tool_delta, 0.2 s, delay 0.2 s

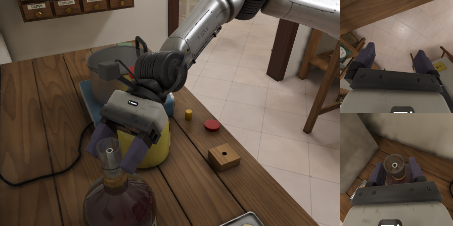R -91 327 309, -43 44 -79, -88 0 48, 56. L 419 208 173, -3 100 3, 3 -3 100, 94. Camera 555, 0 61 79, 100 0 0

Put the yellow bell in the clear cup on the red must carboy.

R500495466500498500478 L500500500
